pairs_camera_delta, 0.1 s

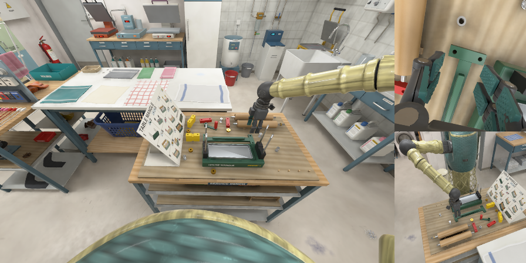R 328 -28 824, 1 70 72, -2 72 -70, 57. Base. Camera 685, 0 -70 -71

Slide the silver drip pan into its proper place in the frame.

position x=-33 y=+26 z=-39 rotation rx=-0.5 ry=-0.1 rz=+0.1 | base forward=+0 left=+0 turn_left=+0.0
